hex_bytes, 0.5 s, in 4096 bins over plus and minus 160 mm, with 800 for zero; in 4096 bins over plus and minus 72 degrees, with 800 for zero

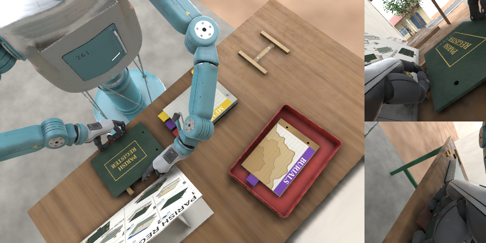R -322 885 253, 22 94 -26, 77 0 64, 29, tips 16 17 107, 16 77 108, 6 44 74. L -160 894 152, -25 95 -18, 68 31 66, 0, tips 33 -78 94, 29 -110 121, 5 -40 64. Base. Camera 1711, -10 94 34, 99 10 0

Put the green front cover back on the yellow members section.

800800800800800800CFA8058388018077B08018007FF80F800800800800800800FFF800800800800800800800800800800800800
